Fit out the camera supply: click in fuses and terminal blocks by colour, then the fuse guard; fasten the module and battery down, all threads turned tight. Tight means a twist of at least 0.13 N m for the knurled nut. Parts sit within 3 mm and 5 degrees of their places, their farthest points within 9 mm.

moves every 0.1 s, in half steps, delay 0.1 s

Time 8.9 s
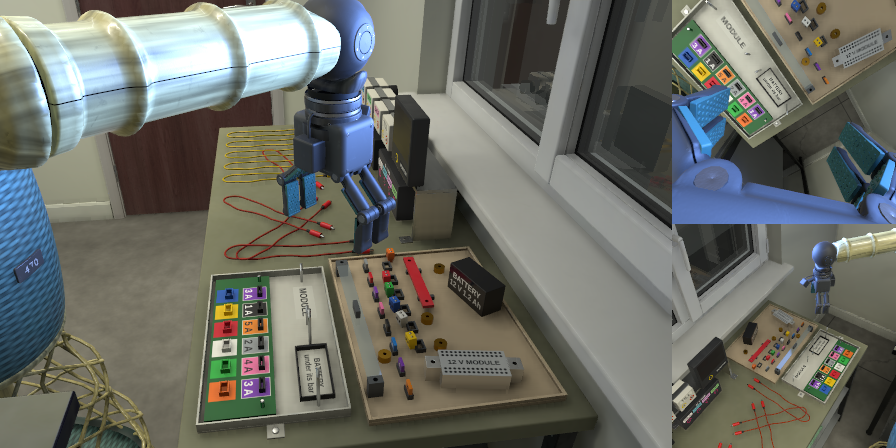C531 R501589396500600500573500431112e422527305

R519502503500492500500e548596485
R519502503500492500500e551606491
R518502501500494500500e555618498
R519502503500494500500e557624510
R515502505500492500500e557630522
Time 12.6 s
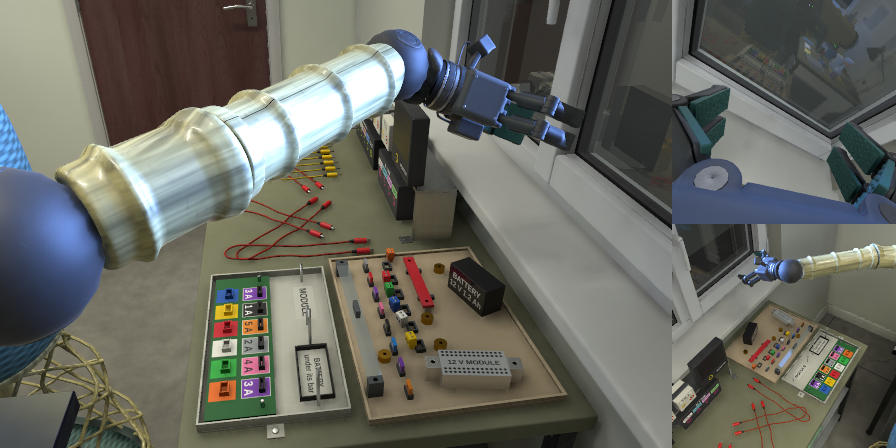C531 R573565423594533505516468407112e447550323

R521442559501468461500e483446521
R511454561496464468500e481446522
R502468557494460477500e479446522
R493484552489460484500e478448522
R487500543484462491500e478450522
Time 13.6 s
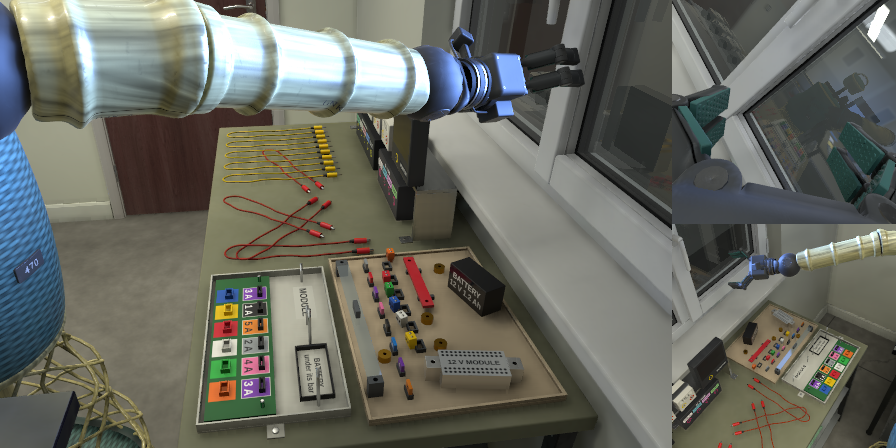C531 R573559443579520559559446440112e437522336

R487548460467490520500
R489544449467494522500e476458523
R489538439469500522500e477466518
R492534432469504520500e477468520
R492528432471506517500e479470522
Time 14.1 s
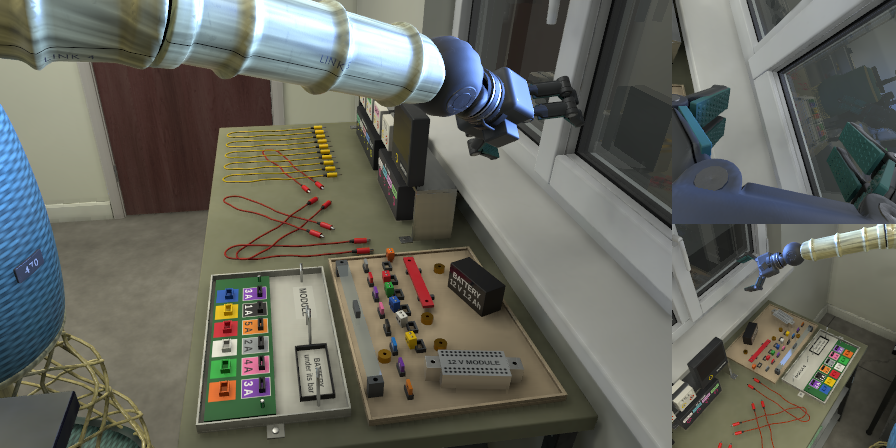C531 R570571429568550553572444460112e430511341

R492520434475508517500e481470520
R493518436476510514500e483474519
R494512440480510512500e485478517
R495508448484508511500e486484515
R495502460485506509500e490488512
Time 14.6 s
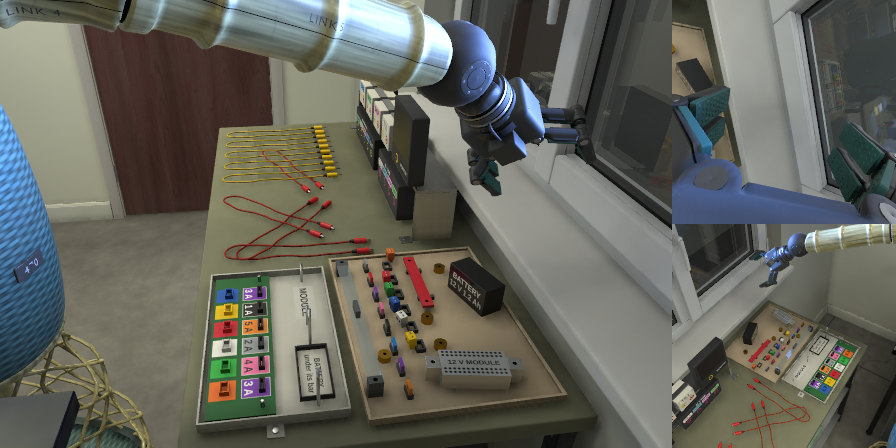C531 R568577412563568536577446466112e425505345

R497502470489506506500e494490509
R497502484494504503500e495492507
R499500494496502501500e499496506
Re499500504
hold
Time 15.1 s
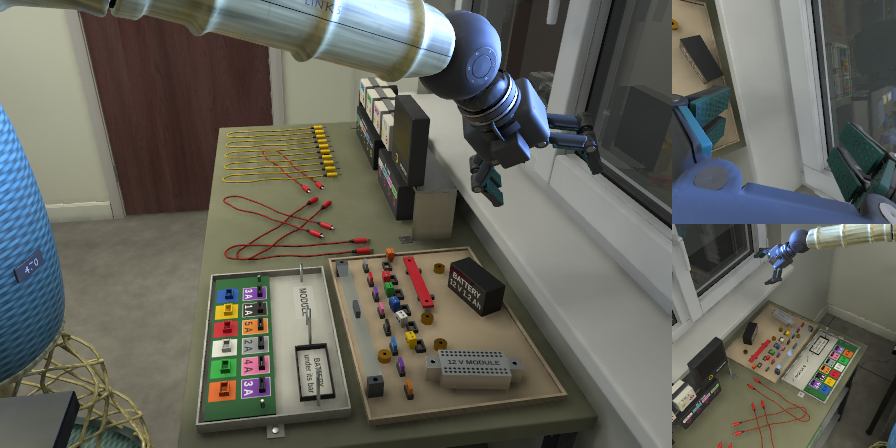C531 R567577406562573529578447467112e424503346

hold
R491504497497500507500
R483510495494500513500
R474516490491500520500
R465520488486500527500
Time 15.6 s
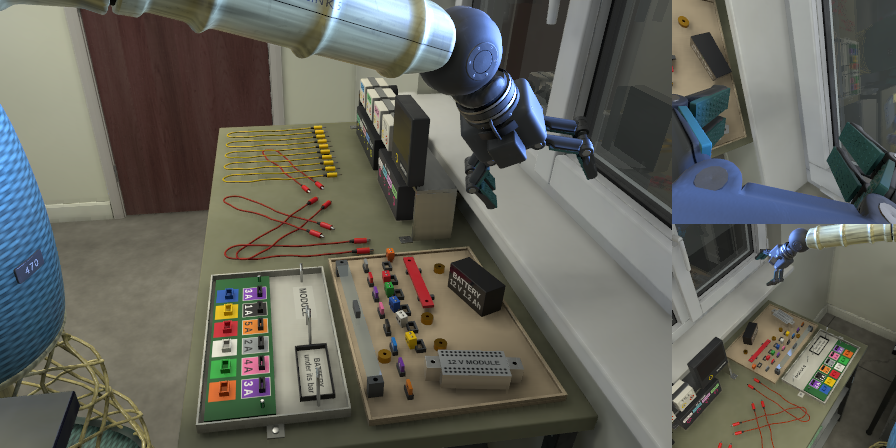C531 R565578405557578526581451469112e424503347

R461522487485498531500
R461522487485498531500
R461524485485498531500
R461524485484500533500
R459524487484500533500
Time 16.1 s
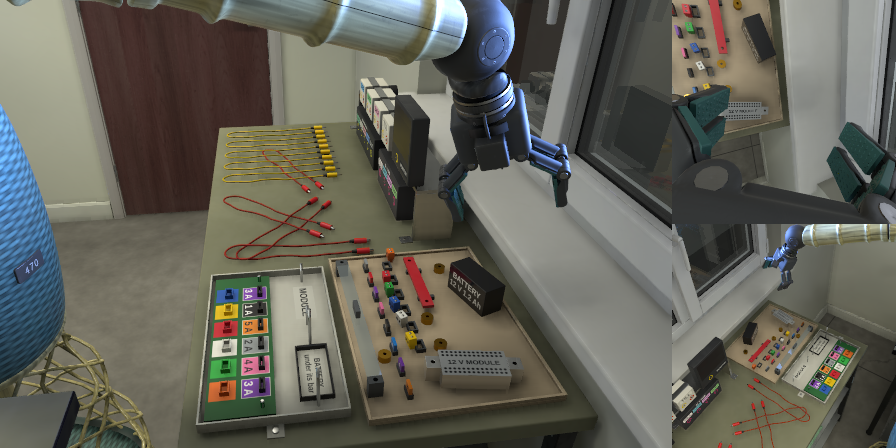C531 R554584401533593516593471475112e425503350

R459524487485498531500
R459522487485498531500
R463520486485498531500
R470516489488500524500
R479514494491500518500
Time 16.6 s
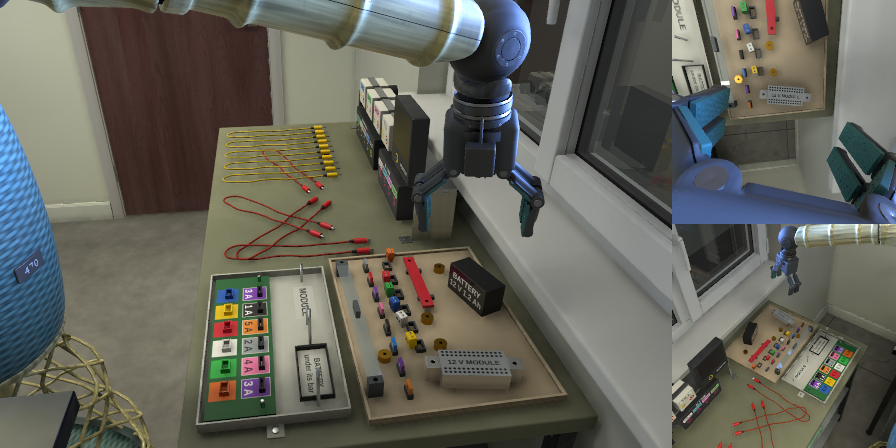C531 R544590397505600503597495478112e429505357

R487506496496500511500
hold
hold
hold
R494516501500496500491
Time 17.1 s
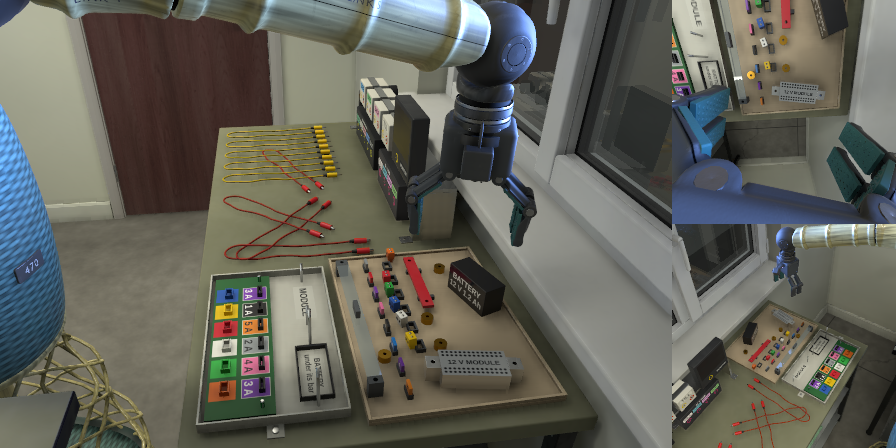C531 R542591396499600501598501478112e431507359

R486536500500490500473
R475558498500484500500
R469572497500480500470
R463582498500476500500
R463586498500476500472
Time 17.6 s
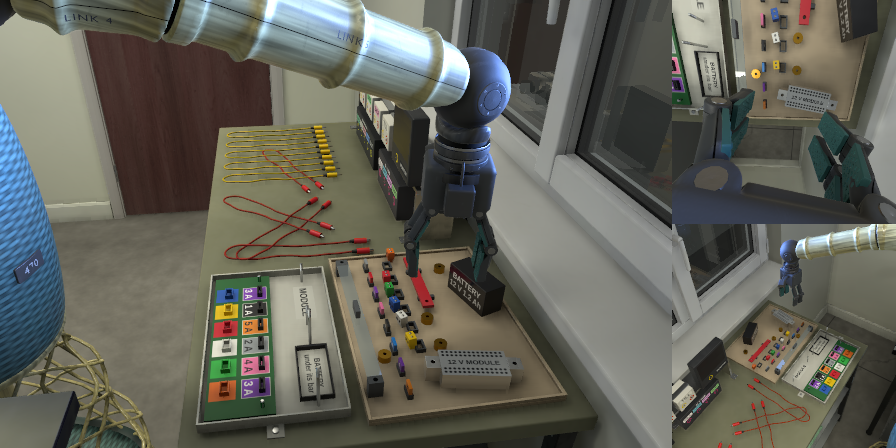C531 R536605396499600500600501491065e431507355

R463586498500478500500
R465586500500478500479
R467586500500480500500e515520479
R473584499500484500500e517524483
R486566498500490500500e517522493
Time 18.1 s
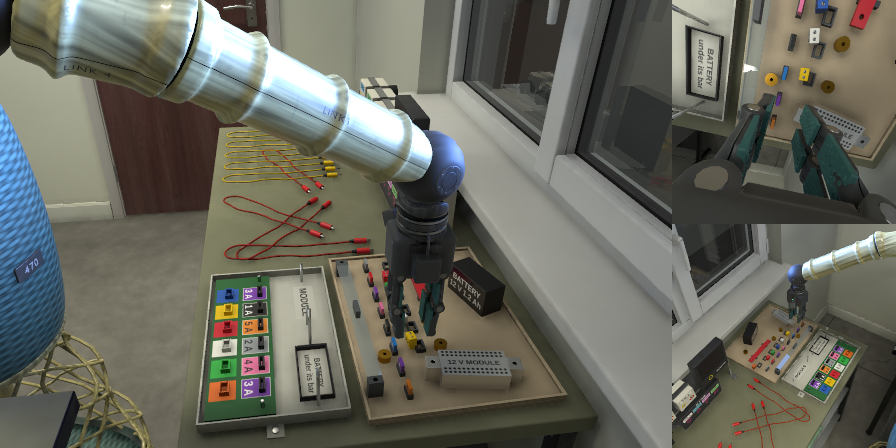C531 R526629396499600500599501512032e433511349

R494546501e514518500
R498522502
hold
hold
hold
R500514500500500500484
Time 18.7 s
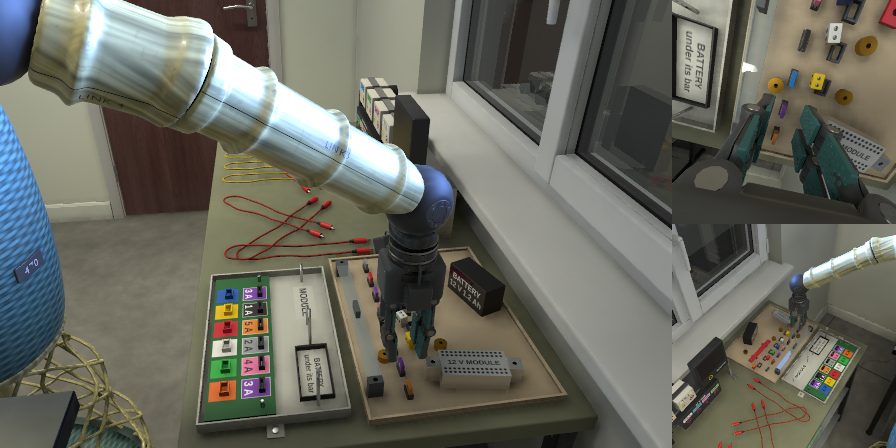C531 R525637396499600500599501514032e436515349

R498528500
R498534500
R498530500
R500520500
R500512500
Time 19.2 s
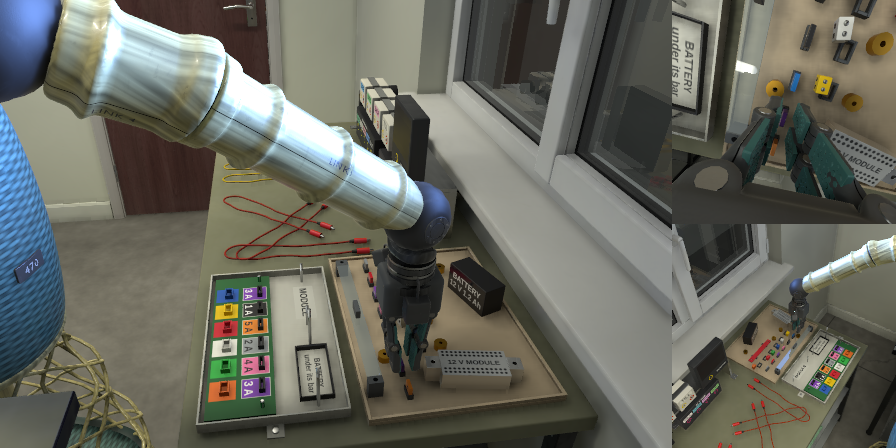C531 R525644396499600500599501515016e438517349

R500508500
hold
R500502500
R498500500500500500484
hold
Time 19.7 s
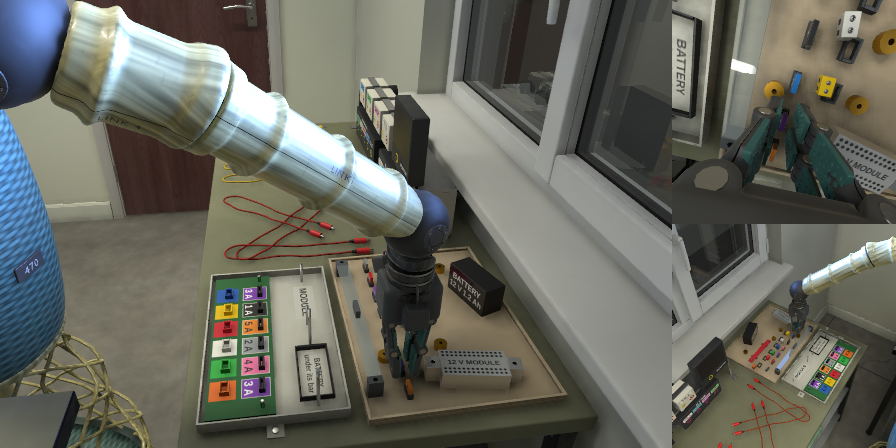C531 R525646396499600500599501514016e439518349

hold
R500500500
hold
hold
R500480500
R498456500
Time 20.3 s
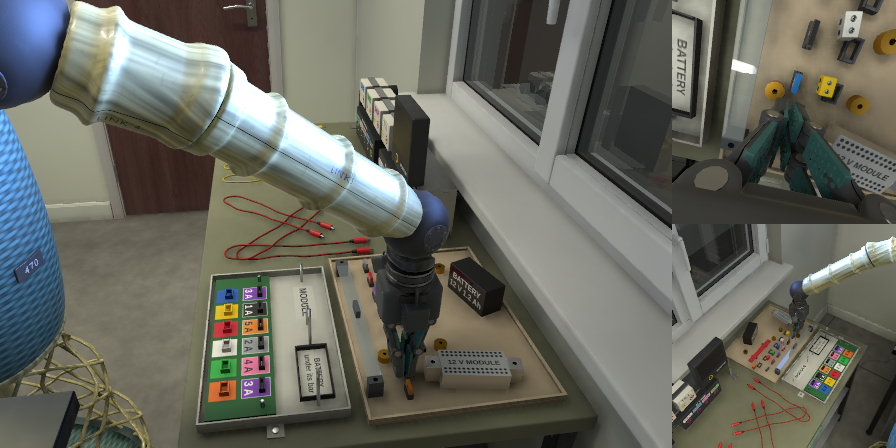C531 R525646396499600500599501514004e439518349

R494426499
R483414497
R450430493
R419458488
R402480483
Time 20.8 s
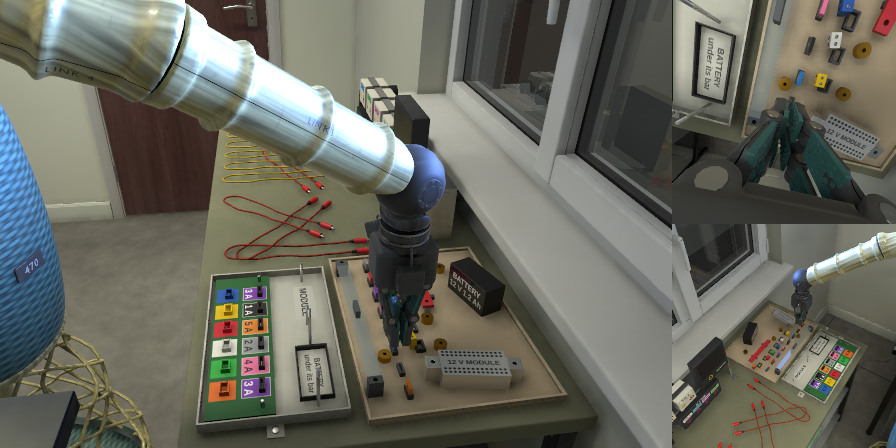C531 R520629395499600500599501514004e429508347

R397492482e438454468
R397500482498502502500e440460472
R397502482
R396506484
R400514485
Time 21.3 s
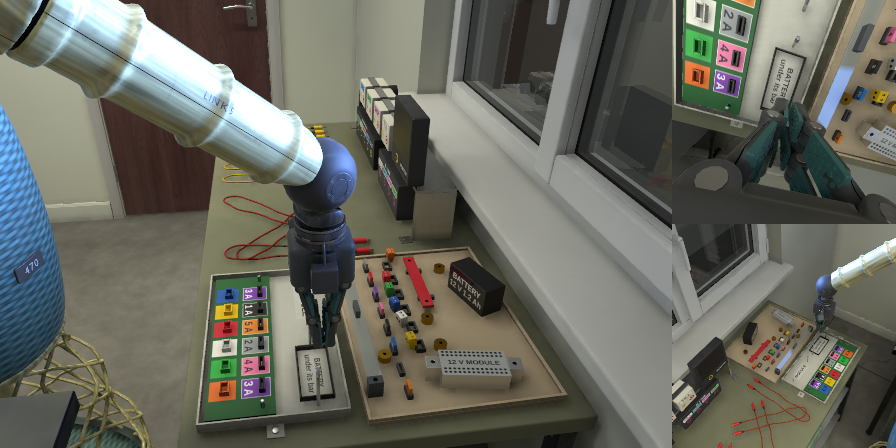C531 R492626390499600500599501514004e412495340

R418538486500502502500
R443562490
R473564495
R492552499
R498528500
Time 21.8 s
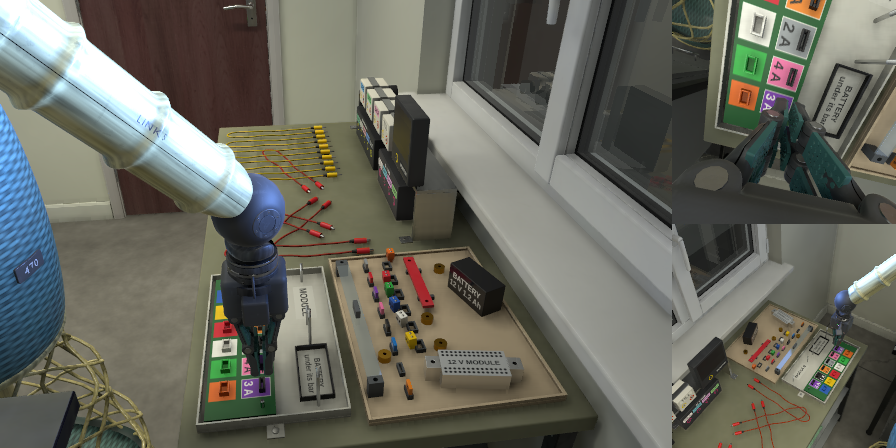C531 R474637387499600500599501513004e407492339

hold
hold
hold
R498504500
R498506500
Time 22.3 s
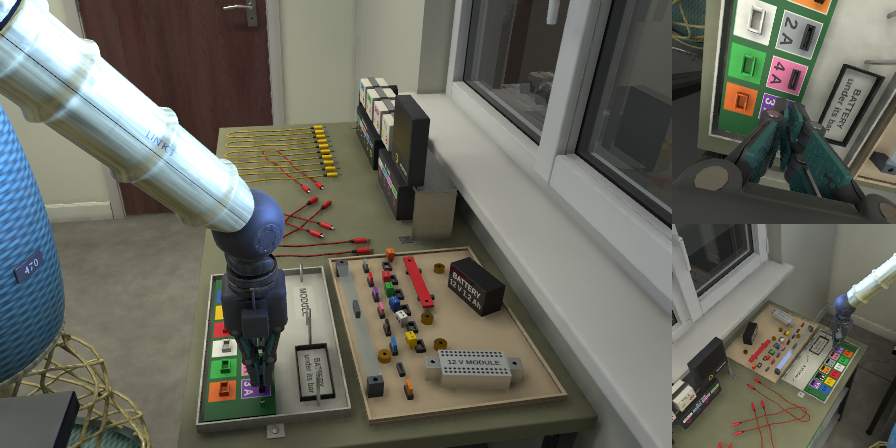C531 R473641387499600500599501513004e409493341

R498510500
R500512500
R500516500
R500518500
R500526502
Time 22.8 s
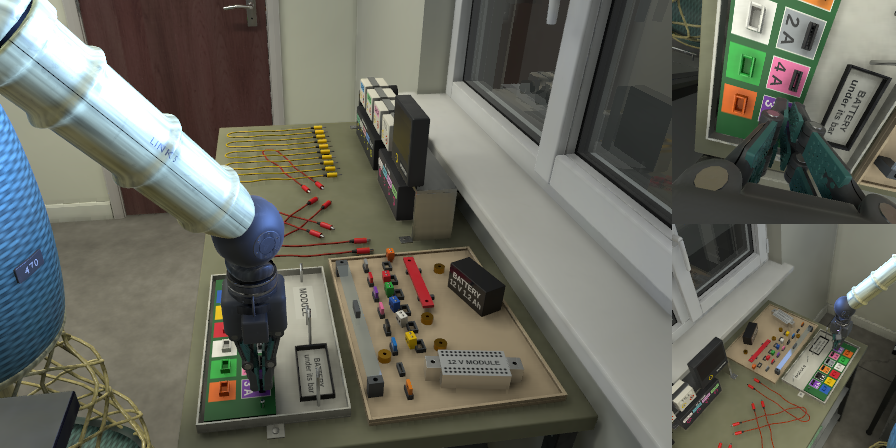C531 R473643387499600500599501513004e411494341

R500532502
R500528500
hold
hold
R500532500
R500534500
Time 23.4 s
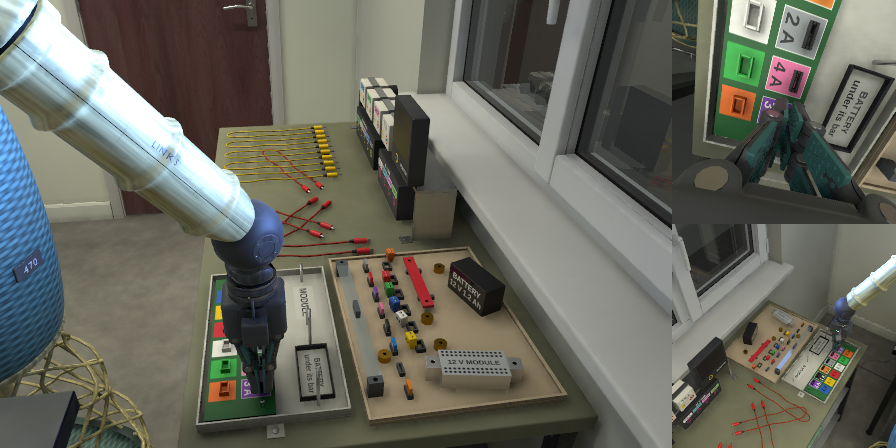C531 R473644387499600500599501513004e412494342

hold
hold
R500518500
R500504500
R498500500
R498498500
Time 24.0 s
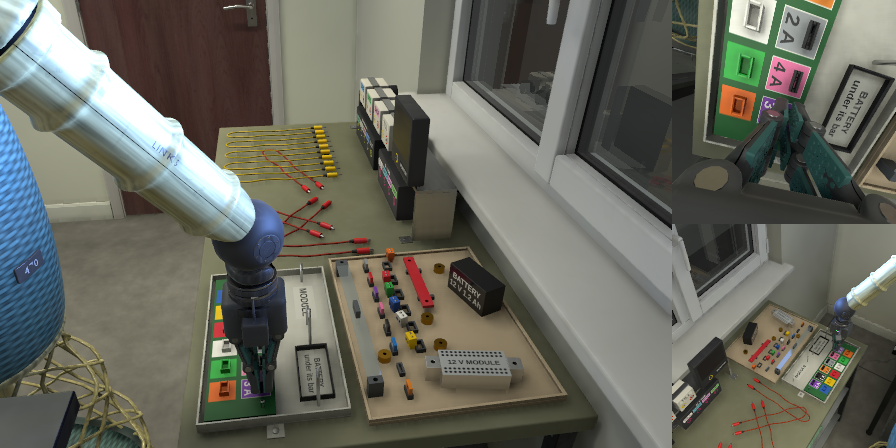C531 R473644387499600500599501513004e411494342

R500496502
hold
hold
R498496500500500500510
hold
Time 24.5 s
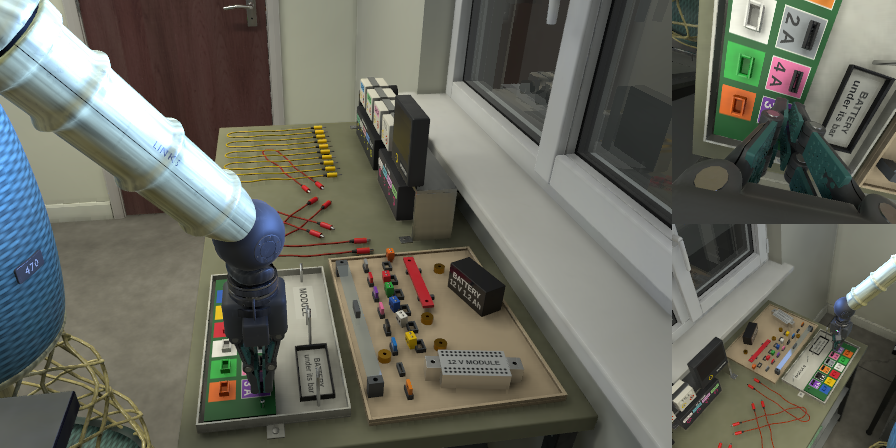C531 R473644387498600500599502513004e411494342

hold
hold
R500490502
R500470502
R506448511
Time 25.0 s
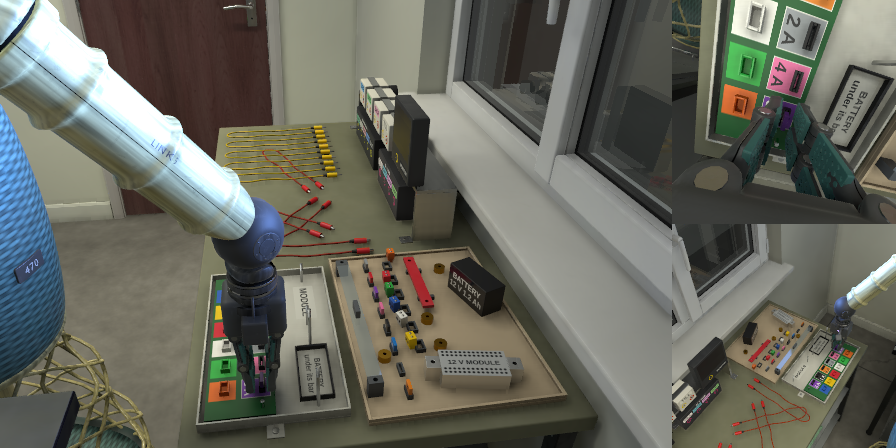C531 R473643387498600500599502513016e410494341

R515434526
R527442552500500500503
R540466576
R548488589500498500500
R551498593
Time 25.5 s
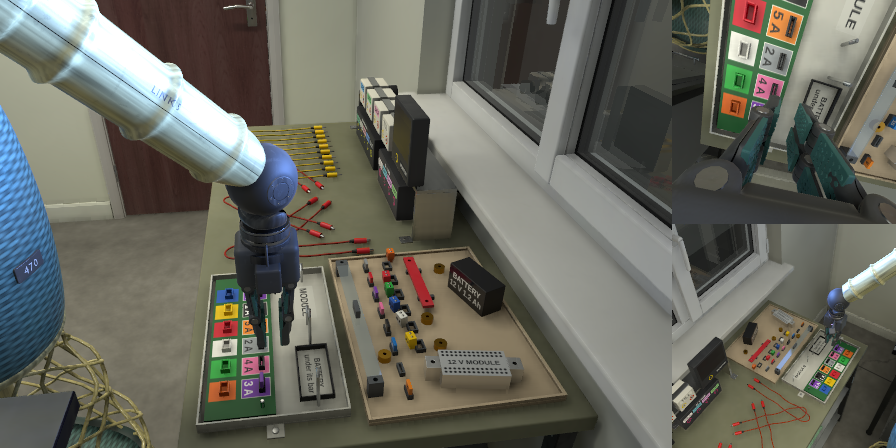C531 R479629398499600500599501513019e408491345

R549500593502500500504
R549500593
R549500593
R551502593500498500500e545530559
R551500591500498500504e545532559
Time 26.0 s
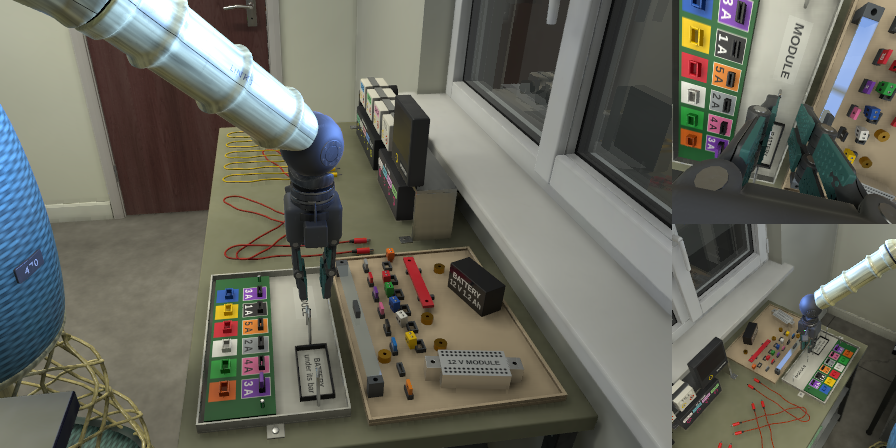C531 R493629422498600500599502513023e421496363

R549500591e541532562
R549500591
R549502593
R548508589502500498504
R548516587
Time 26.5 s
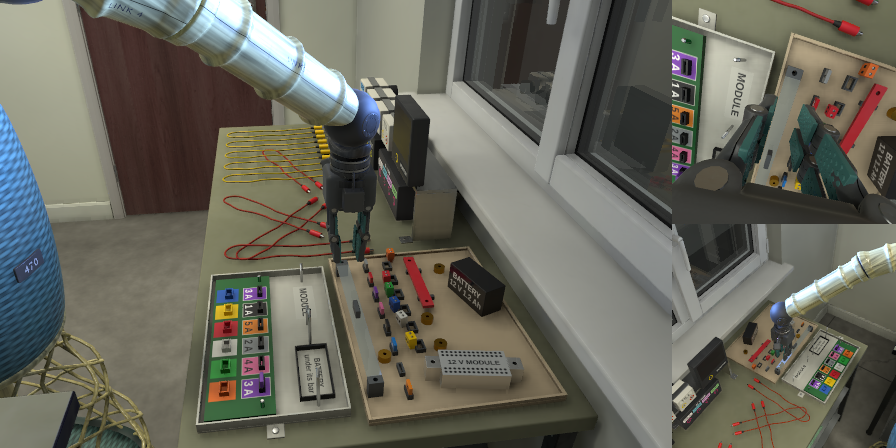C531 R507629447498600499599502514027e432506380

R537528569
R521540537
R508534511
R502514500
hold
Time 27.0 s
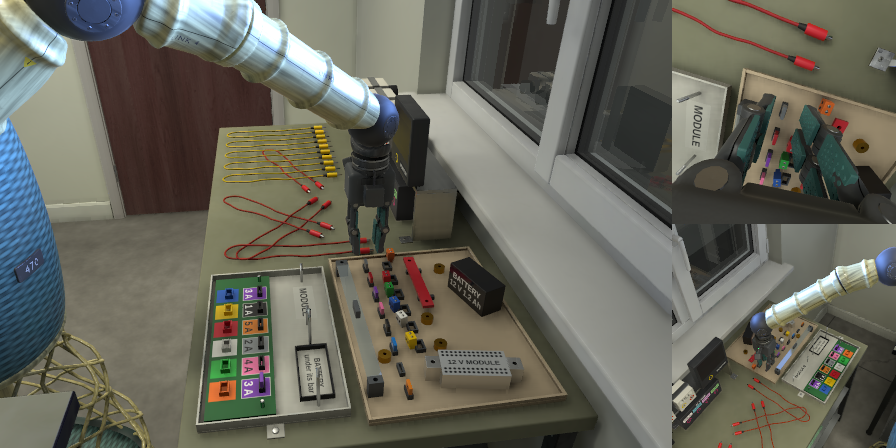C531 R515637461498600500599502514031e440516393

hold
hold
hold
hold
R500500498
hold
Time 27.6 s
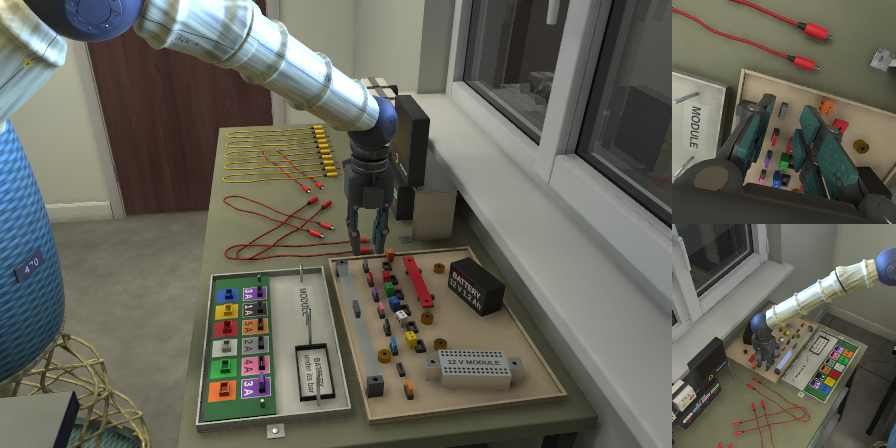C531 R515637461499600500599501514031e439516393

hold
hold
R500516498500500500484
R501532494
R501536496
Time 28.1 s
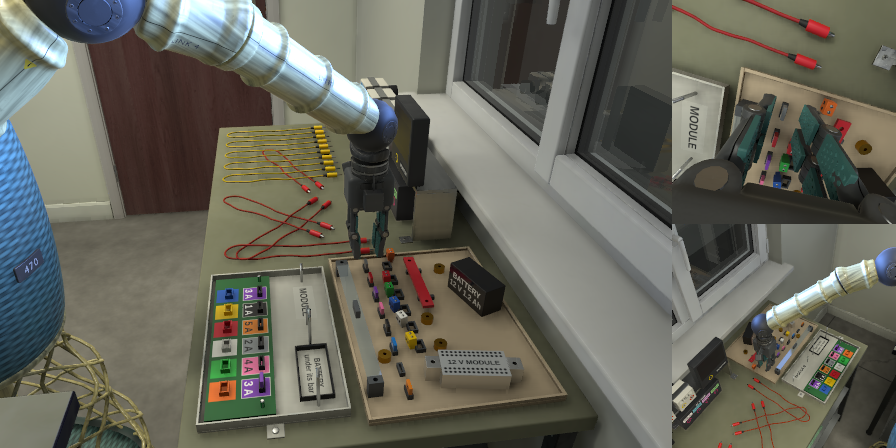C531 R515639461499600500599501514023e440516392

R500530498
R498522500
R500516500
R500510500
R500506500
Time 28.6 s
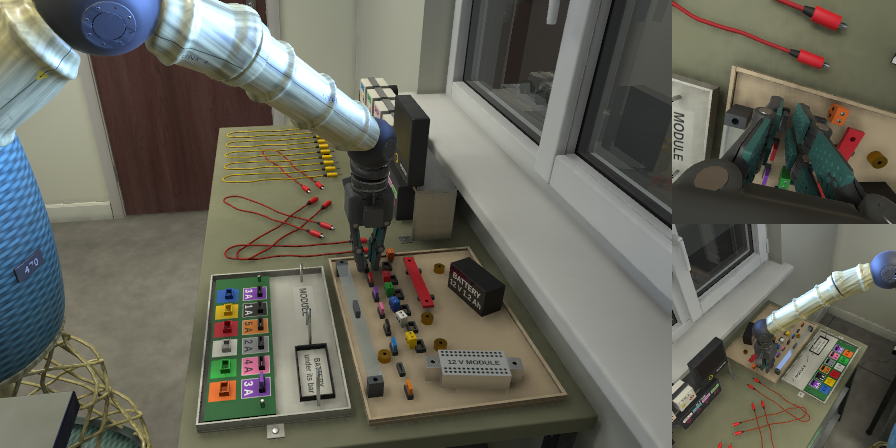C531 R515646460499600500599501514015e442520393

hold
hold
R500500500500500500485
hold
hold
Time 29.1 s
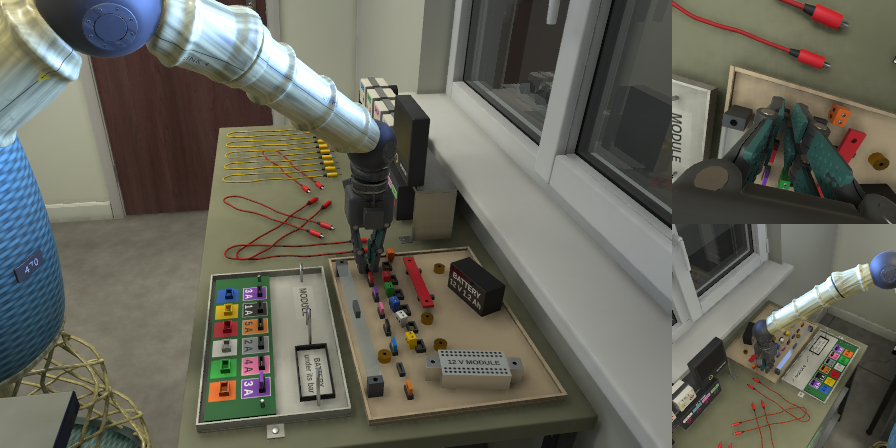C531 R515646460499600500599501514005e442520394

hold
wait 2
R498476500
R498450500
R495422493
R485412482
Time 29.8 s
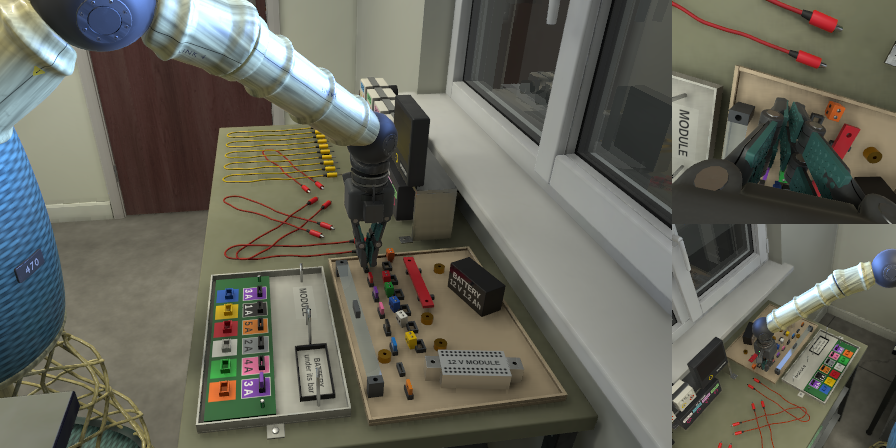C531 R515641460499600500599501514004e441517393

R464430458
R441460433
R433484418e457450428
R430496415
R428500415
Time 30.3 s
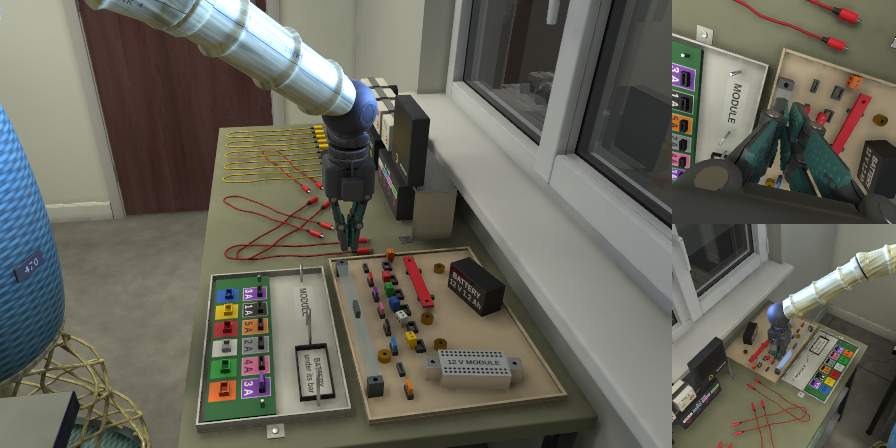C531 R504626447500600501599500514004e429503380

R429500417498502502500
R429500417
R430502415
R430504415
R431510419
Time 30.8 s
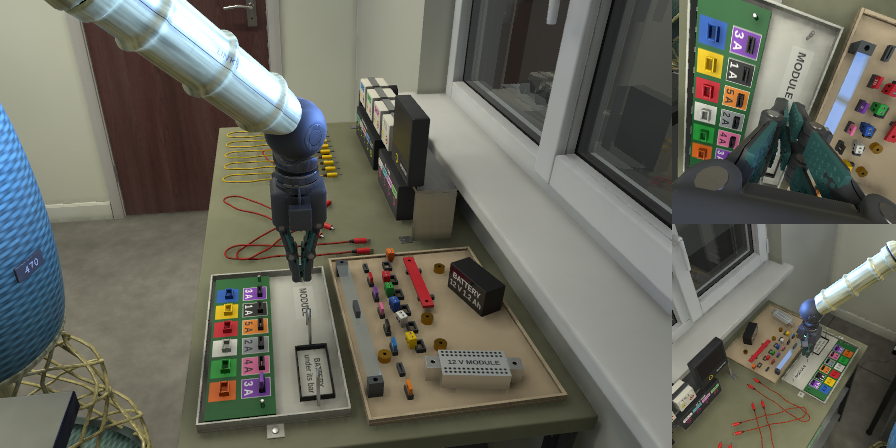C531 R484626425499600500599501513004e415492363

R441536431
R456560449
R479566471498502500500
R494554491
R498530500
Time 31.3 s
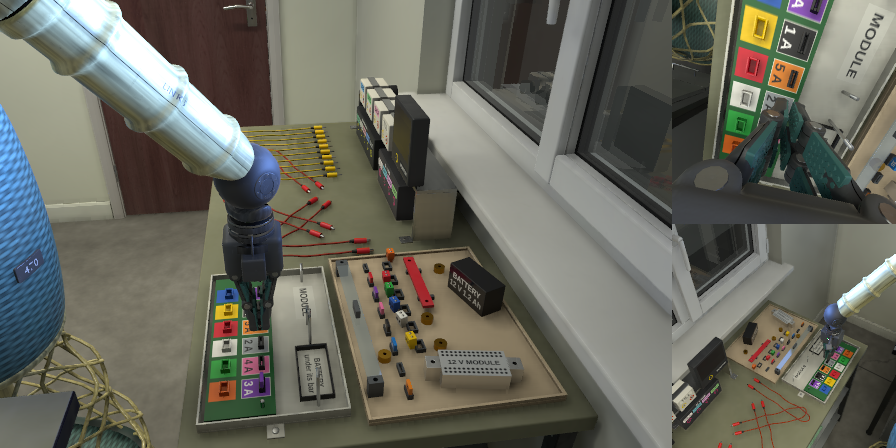C531 R471637409499600501599501513004e411490355

R500510502
hold
hold
R500504500
R500508498
